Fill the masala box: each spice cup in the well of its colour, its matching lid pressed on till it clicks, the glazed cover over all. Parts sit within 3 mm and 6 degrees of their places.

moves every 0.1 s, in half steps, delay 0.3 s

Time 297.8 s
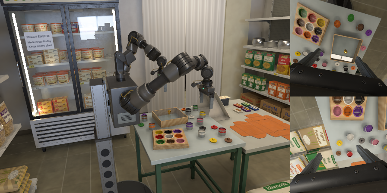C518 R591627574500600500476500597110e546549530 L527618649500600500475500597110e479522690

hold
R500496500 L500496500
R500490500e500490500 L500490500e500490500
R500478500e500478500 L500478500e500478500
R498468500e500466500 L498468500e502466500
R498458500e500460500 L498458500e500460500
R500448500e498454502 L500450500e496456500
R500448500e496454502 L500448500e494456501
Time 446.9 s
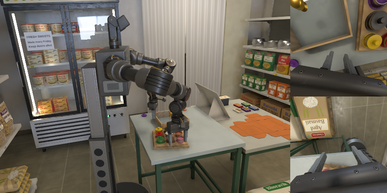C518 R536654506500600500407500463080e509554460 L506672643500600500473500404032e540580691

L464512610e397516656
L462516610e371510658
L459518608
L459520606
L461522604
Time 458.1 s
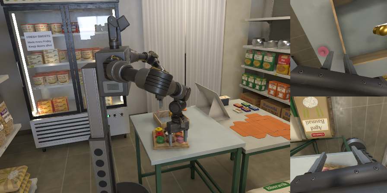C518 R536654506500600500407500463080e509554460 L524674698500600500474500404032e505569744

L491540533
L497532514
L500518502
hold
hold
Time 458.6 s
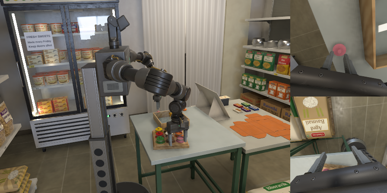C518 R535654506500600500407500463080e509554460 L520684712500600500474500404032e496571749

hold
hold
L500520496
L501538492
L501538492
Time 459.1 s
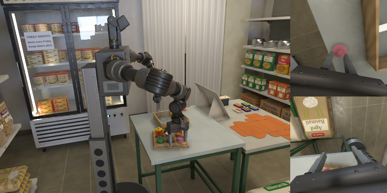C518 R535654506500600500407500463080e509554460 L520685712500600500474500404032e496571749

L502526496
L500514500
hold
hold
L498500500500500500468
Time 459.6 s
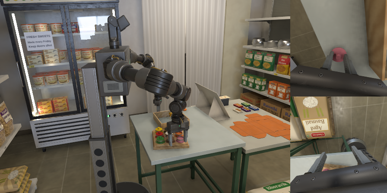C518 R536654506500600500407500463080e509554460 L520692710500600500474500404032e498576746

L500500500
hold
hold
hold
hold
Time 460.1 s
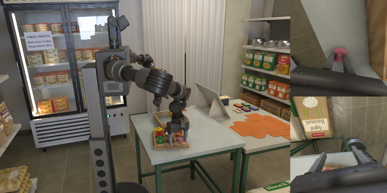C518 R536654506500600500407500463080e509554460 L520692710500600500474500404016e498576746

L500498500
L500478498
L501454494
L505426486
L508412473
L517422444e537468485
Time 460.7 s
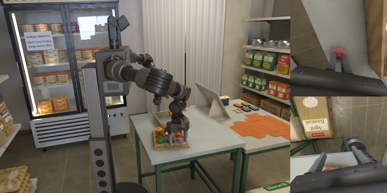C518 R536654506500600500407500463080e510554460 L520688710500600500474500404015e497574748

L525446417e569484462
L531462401e591494440
L535470395
L534474391
L532478389
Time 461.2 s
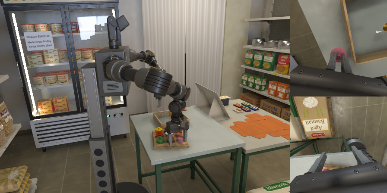C518 R535653506500600500407500463080e509554460 L525671694500600500474500404015e508567742

L530488389
L532496389
L534502387
L536506386e562508388
L534508389
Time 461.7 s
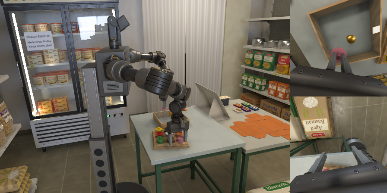C518 R535653506500600500407500463080e510554460 L533667666500600500474500404015e530569719

L532508389
L532506389
L532506387
L534508389
L534508391
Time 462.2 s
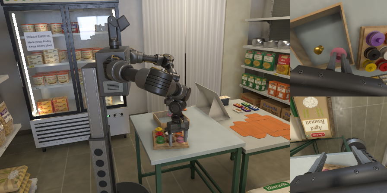C518 R536654506500600500407500463080e510554460 L542669637500600500474500404015e542572691

L532508391
L531506395
L525506417
L517502442
L509502471
